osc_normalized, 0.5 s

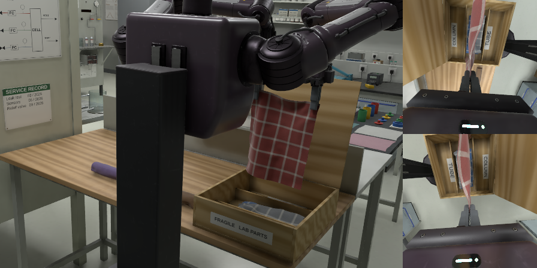R 472 -170 1275, 0 1 -100, 100 0 0, 2. L 473 35 1276, 0 1 -100, -100 0 0, 2. Base. Camera -807 -627 1544, 79 54 -28, 58 -82 4

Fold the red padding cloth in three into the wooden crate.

[0.000, 0.010, 0.001, 0.000, 0.000, 0.000, 1.00, 0.000, 0.010, 0.000, 0.000, 0.000, 0.000, 1.00, 0.000, 0.001, 0.000]
